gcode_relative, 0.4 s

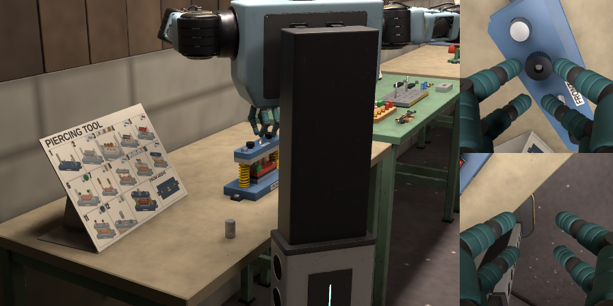R 363 -241 298, 0 0 -100, -1 -100 0, 34, tips 19 -25 131, 19 25 131, -19 25 131, -19 -25 131. L 436 -36 161, 0 1 -100, -97 -25 0, 26, tips 19 22 131, 19 -21 131, -19 -12 128, -19 12 128. Base. Camera -1292 521 665, 92 -24 -30, -25 -97 -1

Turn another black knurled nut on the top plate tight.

T1 G91 G1 X0.0 Y0.0 Z0.0 A0.0 B0.0 C0.0 S34.2
T2 G91 G1 X-9.1 Y-11.1 Z-0.3 A0.4 B-0.2 C47.6 S25.6
T2 M100 (index) 0.0 -0.9 0.1
T2 M100 (middle) 0.0 -6.8 1.4
T2 M100 (ring) 0.0 7.0 1.5
